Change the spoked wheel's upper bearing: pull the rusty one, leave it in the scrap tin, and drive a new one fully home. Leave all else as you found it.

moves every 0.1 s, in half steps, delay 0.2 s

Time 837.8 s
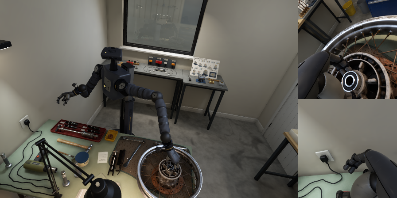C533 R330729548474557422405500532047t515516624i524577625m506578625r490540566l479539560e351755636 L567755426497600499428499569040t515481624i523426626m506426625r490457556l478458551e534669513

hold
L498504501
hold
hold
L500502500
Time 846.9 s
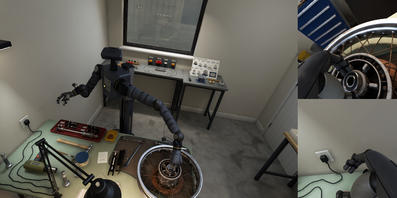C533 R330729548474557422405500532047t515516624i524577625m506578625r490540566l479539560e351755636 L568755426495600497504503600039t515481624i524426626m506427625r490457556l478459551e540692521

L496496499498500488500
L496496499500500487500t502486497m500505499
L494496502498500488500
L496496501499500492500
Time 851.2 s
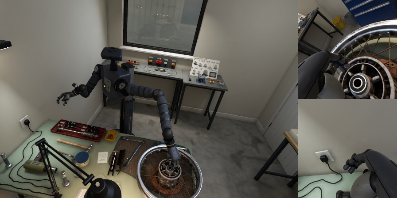C533 R330729548474557422405500532047t515516624i524577625m506578625r490540566l479539560e351755636 L567748426504600500443502582063t515492624i524415625m507414625r490460566l478461560e536666517

L500498500499480503500
L500498500500488500500
hold
hold
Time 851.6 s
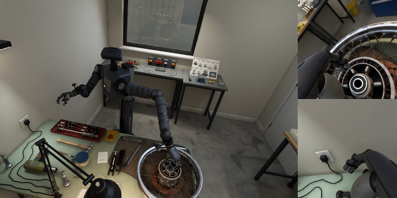C533 R330729548474557422405500532047t515516624i524577625m506578625r490540566l479539560e351755636 L568748426500600500425500566063t515492624i524415625m507414625r490460566l478461560e534665514

hold
L501502502502500499500t500498500i500501500m500501500
L501504502505498496500t501492500i500504500m500504499r500500499l501500499
L500506500508494493500t500498500i500502500m500501500r500501500l501500500
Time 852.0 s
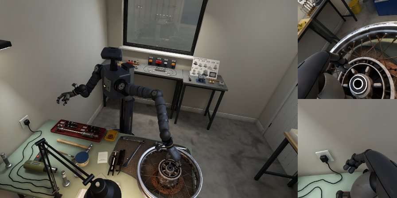C533 R330729548474557422405500532047t515516624i524577625m506578625r490540566l479539560e351755636 L568748426501600500424500565062t515492624i524415625m507414625r490460566l478461560e534665514

L498510501511492488500t500492499i500505500m500504499r500500499l500500499
L498514501514490485500t500501500i500501500m500501500r500500501l500500501
L501514502516490484500t500501500
L501516502515492487500
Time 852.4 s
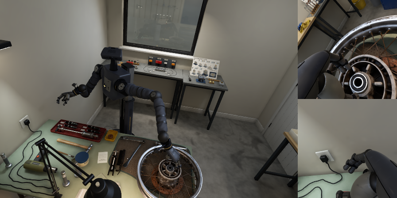C533 R330729548474557422405500532047t515516624i524577625m506578625r490540566l479539560e351755636 L568750427507599508421501561053t515486624i524419625m507418625r490460565l479461559e532666511

L500516500511494490500i500499500
L498516501508496493500l500500499
L499514503
L500512500501498497500
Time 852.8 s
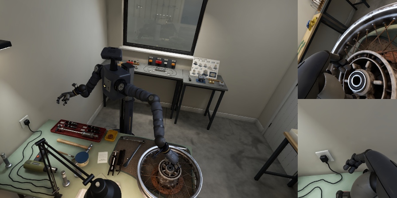C533 R330729548474557422405500532047t515516624i524577625m506578625r490540566l479539560e351755636 L568753427515597517418503557055t515488624i524419625m507418625r490460566l479461560e528671505

L500510500
hold
L500504500
hold
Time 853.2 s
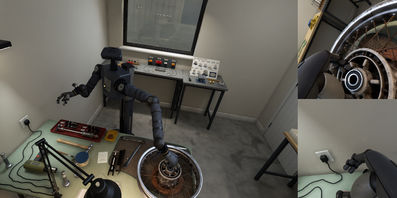C533 R330729548474557422405500532047t515516624i524577625m506578625r490540566l479539560e351755636 L568755427517597520417503556055t515488624i524418625m507418625r490460566l479461559e527673504

hold
hold
L499502503501500502500
L499504503504500505500
hold
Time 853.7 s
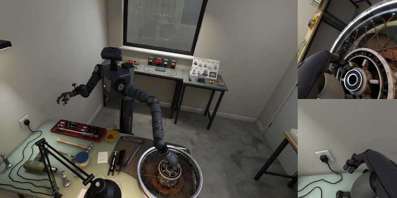C533 R330729548474557422405500532047t515516624i524577625m506578625r490540566l479539560e351755636 L568756427517597519417503556055t515488624i524418625m507418625r490460566l479461559e527674503

Li500501501
hold
Lt500491500i500509500m500508500
Lt500497500i500501500m500501500r500500499
Lt500493500i500504500m500503500r500500498l500500499
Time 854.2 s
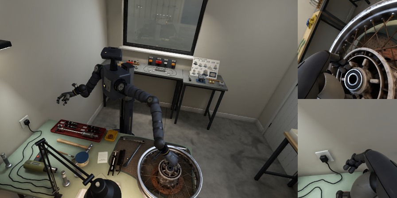C533 R330729548474557422405500532047t515516624i524577625m506578625r490540566l479539560e351755636 L568756427515597520417501556055t515488624i524418626m507418625r490460566l479461559e527674503

Lt500493499i500504499m500502499r500500497l501500498
L498502501r500500497l501500497
Lm500503500r500500497
Lt501494499i500505500m500502500l500499498
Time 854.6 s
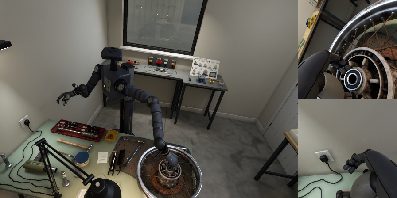C533 R330729548474557422405500532047t515516624i524577625m506578625r490540566l479539560e351755636 L568756428515597521417501556046t515482624i524420625m507422625r490460565l479461558e527674503

Lt501493499i500506500m500502500r500499498
Lt501492499i500507500m500503500r500499498l500499498
Lt501491499m500503500r500499498
Lt501489498i499508499m500503499r500499497l500499498
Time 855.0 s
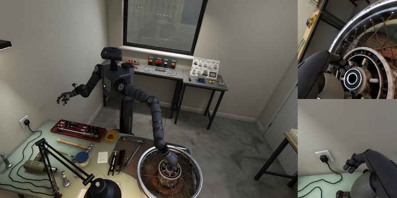C533 R330729548474557422405500532047t515516624i524577625m506578625r490540566l479539560e351755636 L568756428515597521417501556041t515480624i524422625m506426624r490459561l479460555e527674503

Lt501488498i499508499m500504499l500499498
Lt502487498i499509499r499499497l500499498
L500502500l500499498
L501500502499500503500
L501498502495500504500r500499499
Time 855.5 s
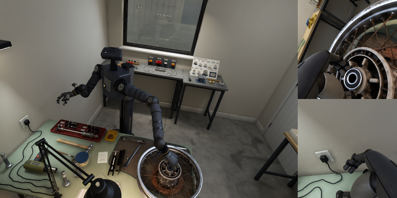C533 R330729548474557422405500532047t515516624i524577625m506578625r490540566l479539560e351755636 L568756428515597521417501556037t514479624i523424625m506429624r490458558l478459553e527674503

L501498502490500508500
L503498501487500511500
L503498503485500511500
L501498504485500511500
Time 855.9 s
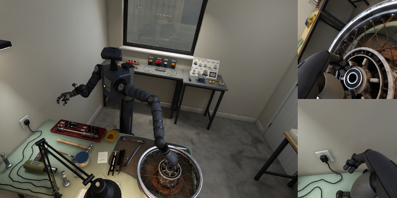C533 R330729548474557422405500532047t515516624i524577625m506578625r490540566l479539560e351755636 L568756428512598517417501556037t515478624i524423625m506429624r490457557l478458551e528672505

L503500503485500511500t501486497i499511498m500503499
L503500503487500511500
L501500502488500508500
L501500502490500508500
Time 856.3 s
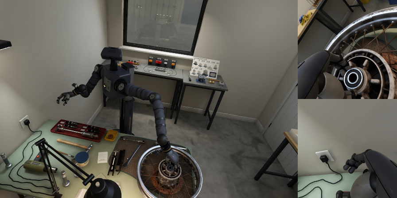C533 R330729548474557422405500532047t515516624i524577625m506578625r490540566l479539560e351755636 L568756428505600507417500556036t515478624i524423625m506429624r490457557l478458551e531668509

L501500502494500506500
L501500502497500503500
L500500500498500501500
hold
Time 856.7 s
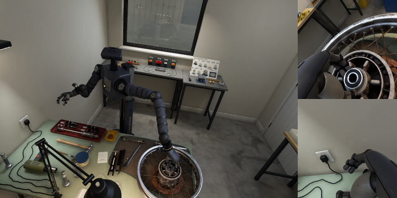C533 R330729548474557422405500532047t515516624i524577625m506578625r490540566l479539560e351755636 L568756428497600498417499556036t514478624i524424625m506430624r490457557l478458551e532667511

hold
L500502500495500504500
L501502502490500508500
hold
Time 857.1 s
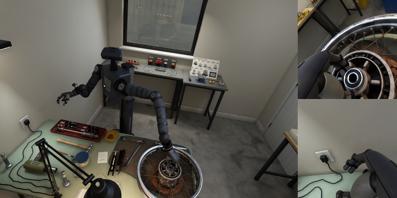C533 R330729548474557422405500532047t515516624i524577625m506578625r490540566l479539560e351755636 L568756428497600497417499556036t514478624i524424625m506430623r490457557l478458551e532667511

L500502500497500503500t503486498m500502501
hold
hold
hold
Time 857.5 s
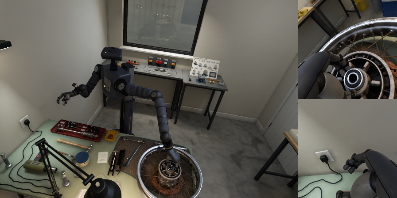C533 R330729548474557422405500532047t515516624i524577625m506578625r490540566l479539560e351755636 L568756428493599492417499556036t514478624i524424625m506430623r490457557l478458551e533666513

Lt503490498i499508499m500500501r500499499l500500499
Lt502493499i500505500
Lt501498500i500502500m500500501r500500499l501500500
Lt500501500i500499500m500499500r500501501l500500501
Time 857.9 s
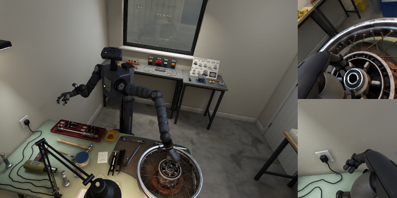C533 R330729548474557422405500532047t515516624i524577625m506578625r490540566l479539560e351755636 L568756428493599492417499556036t514478625i524424625m506430624r490457556l478458551e533666513

Lt500502500i500498500m500498500
Lt500503500i500497500m500496500
Lt500504500i500496500m500494501
Lt501508500i500494500m500488502r500501504l501502502
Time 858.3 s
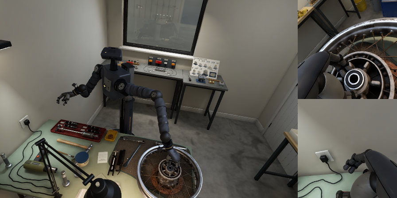C533 R330729548474557422405500532047t515516624i524577625m506578625r490540566l479539560e351755636 L568756428493599492417499556039t514480625i524422626m506430623r490458557l478458551e533666513

Li500498500m500487502l501501503
Lt501504500m500487502r500501503l501502505
Lm500494501r500502504
Lm500501500l500500503
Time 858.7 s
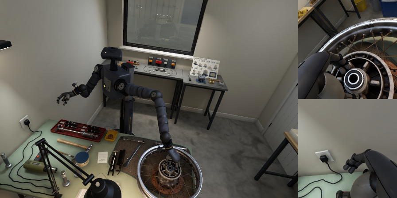C533 R330729548474557422405500532047t515516624i524577625m506578625r490540566l479539560e351755636 L568756428493599492417499556055t515488625i524418626m506418625r490459560l478460554e533666513

Lm500504500r500501503l500500502
Lr500500502l500500502
L500494500r500500502
L500488500
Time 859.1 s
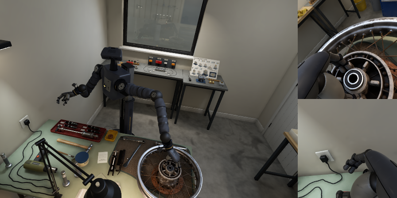C533 R330729548474557422405500532047t515516624i524577625m506578625r490540566l479539560e351755636 L568756428493599492417499556055t515488625i524418626m506417625r490460564l478460558e533666513

L500478500l501500501
L498470501
L499466503
L500468500
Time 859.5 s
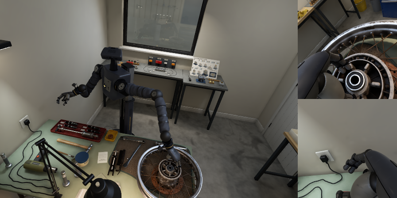C533 R330729548474557422405500532047t515516624i524577625m506578625r490540566l479539560e351755636 L568753428493599492417499556055t515488625i524418626m506418626r490460565l479460559e533665514

L500476500
L500484500
hold
hold
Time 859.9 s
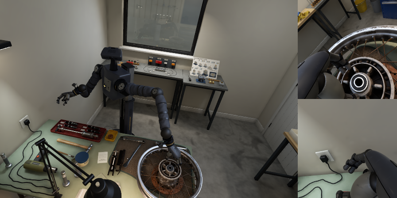C533 R330729548474557422405500532047t515516624i524577625m506578625r490540566l479539560e351755636 L568747428493599492417499556055t515488625i524418626m506418625r490460566l479460559e534662516

L500500500
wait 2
L495502504
L490504508
L485506511
L480508515
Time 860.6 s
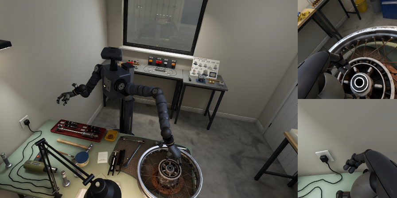C533 R330729548474557422405500532047t515516624i524577625m506578625r490540566l479539560e351755636 L568746428493599492417499556055t515488625i524418626m506418626r490460566l479460559e534661516

L478512516
L482516515
L489518510
L493518504
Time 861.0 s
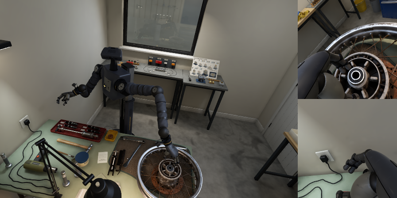C533 R330729548474557422405500532047t515516624i524577625m506578625r490540566l479539560e351755636 L564748431493599492417499556055t515488625i524418626m506418626r490460566l479460559e534659517

L499516503
L501512502
L501514504
L501516504
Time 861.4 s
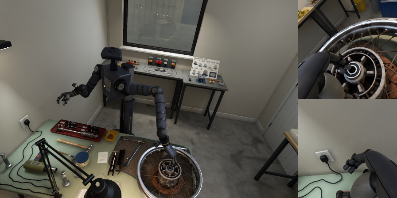C533 R330729548474557422405500532047t515516624i524577625m506578625r490540566l479539560e351755636 L562752433493599492417499556054t515488625i524418626m506419625r490460566l479460559e533659517

L501516502
L501516502
L501516502
L500516500503500501500
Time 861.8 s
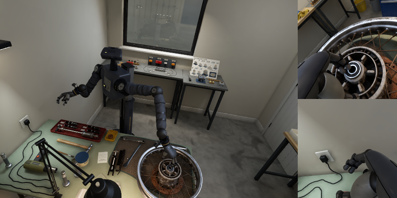C533 R330729548474557422405500532047t515516624i524577625m506578625r490540566l479539560e351755636 L562753433494599491417500556054t515488625i524418626m506419624r490460566l479460559e533659516

Lm500498502
L498514501
Lm500497503
Lm499496503
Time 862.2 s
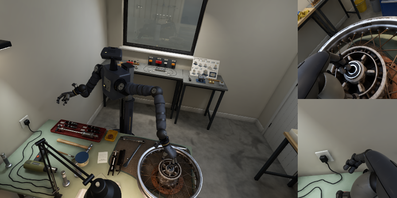C533 R330729548474557422405500532047t515516624i524577625m506578625r490540566l479539560e351755636 L563754433495599491417501556054t515488625i524418626m507420624r490460566l479460559e533660516

hold
hold
L498506501m500500501
L498496501t500495500i499503500m500503500r500499499l500500499
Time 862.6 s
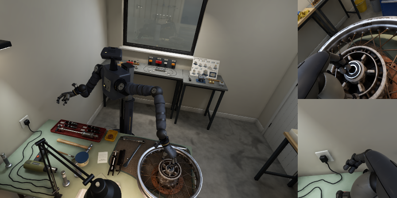C533 R330729548474557422405500532047t515516624i524577625m506578625r490540566l479539560e351755636 L563754433495599491417501556054t515488625i524418626m506420625r490460566l479460559e533660516

L500480500t501490499i499506500m500506499r500500498l500500497
L498462501t501485498i499508499m500508498r500500497
L488450502499502503500t501486498i500509499m500507499r500500497
L475446500499504503500t499505501i501499500m500497501r500500502l500500502
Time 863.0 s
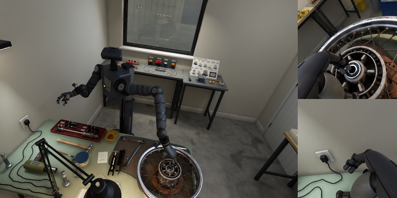C533 R330729547474557422405500532047t515516624i524577625m506578625r490540566l479539560e351755636 L562752433494599492417499556047t515484625i523421626m506423625r490460565l479460558e533659517

L451454499497508505500t499510501r500500502l500500502
L425466497494512508500t499510501r500499503
L402478497493514511500i500498500l500500501
L385484496491518511500r500500501
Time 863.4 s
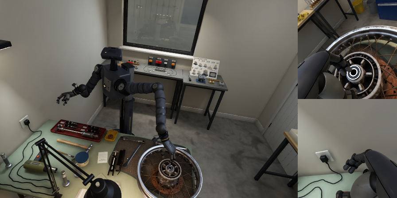C533 R330729548474557422405500532047t515516624i524577625m506578625r490540566l479539560e351755636 L556741433491599491419498559041t515480625i524425625m506424625r490460565l479460558e534653522

L376486495492520513500
L374486495492518513500
L374486495490518514500
L376488495490520514500
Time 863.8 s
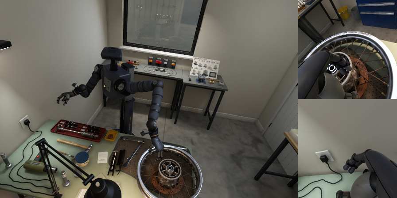C533 R330729548474557422405500532047t515516624i524577625m506578625r490540566l479539560e351755636 L535737432483598487426496567046t515484624i524423625m506422626r490460566l479460559e534649525

L376488495492520513500
L376490495492518515500
L379496490492518513500
L380502483491516511500
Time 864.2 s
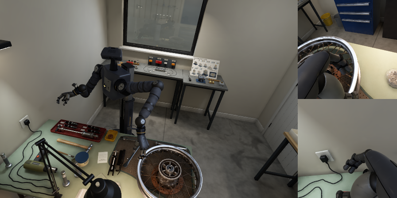C533 R330729548474557422405500532047t515516624i524577625m506578625r490540566l479539560e351755636 L503734431470594483439495579046t515484624i524423625m506422626r490460566l479460559e534651523

L384510475493514511500
L387516472493514511500
L389520469493514511500
L388520468493514511500
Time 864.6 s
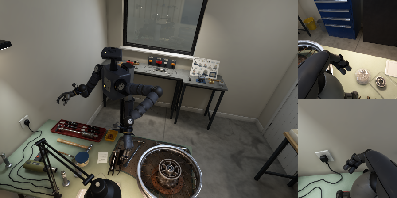C533 R330729548474557422405500532047t515516624i524577625m506578625r490540566l479539560e351755636 L476734427460590482449494586046t515484624i524423625m506422626r490460566l479460559e532660514

L388520468493514511500
L390520467492514509500
L391522469492512509500
L388522468493512511500
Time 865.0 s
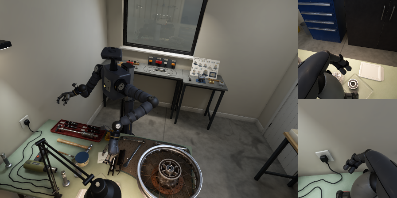C533 R330729548474557422405500532047t515516624i524577625m506578625r490540566l479539560e351755636 L451738420451585483460495591046t515484624i524423625m506422626r490460566l479460559e525676501

L388520468492512509500
L393520468492512509500
L405518473492512509500
L421516478494510506500
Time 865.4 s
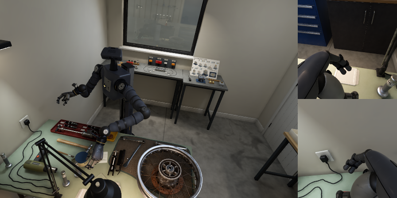C533 R330729548474557422405500532047t515516624i524577625m506578625r490540566l479539560e351755636 L426743413444581484469497595046t515484624i524423625m506422626r490460566l479460559e511694490

L444510485496506506500
L467506490e472510490
L485500494
hold
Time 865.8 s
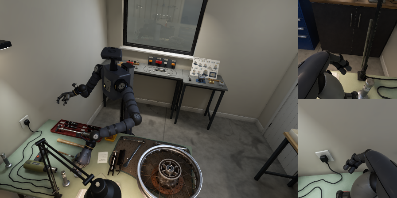C533 R330729548474557422405500532047t515516624i524577625m506578625r490540566l479539560e351755636 L407747408438577486476499597046t515484624i524423625m506422626r490460566l479460559e498705486

L501500502
hold
hold
L500500500500502500500
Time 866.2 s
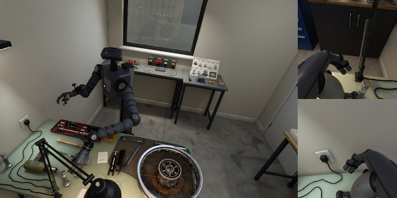C533 R330729548474557422405500532047t515516624i524577625m506578625r490540566l479539560e351755635 L406747407438577485476500597046t515484624i524423625m506422626r490460566l479460559e496705485

L497502499
L493508498
L487516498
L480526496
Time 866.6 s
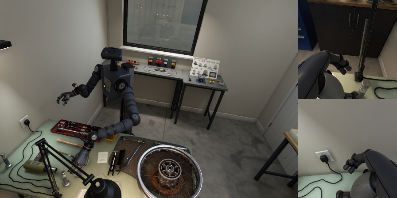C533 R330729548474557422405500532047t515516624i524577625m506578625r490540566l479539560e351755635 L405747407438577486477500597046t515484624i524423625m506422626r490460566l479460559e496705485

L475534494
L470538491498500501500
L468536494
L473532494
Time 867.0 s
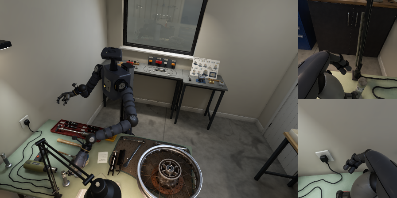C533 R330729548474557422405500532047t515516624i524577625m506578625r490540566l479539560e351755635 L401752406438577486477500597046t515484624i524423625m506422626r490460566l479460559e491709485

L477526495
L482520496
L487516498
L493510498
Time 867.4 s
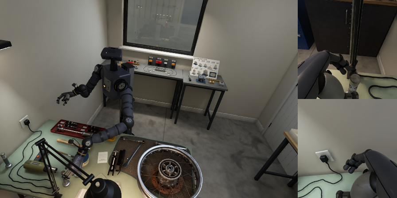C533 R330729548474557422405500532047t515516624i524577625m506578625r490540566l479539560e351755635 L395759405438577485477500597046t515484624i524423625m506422626r490460566l479460559e484714484

L496506499
hold
hold
Lt500495500i500504500m500505500
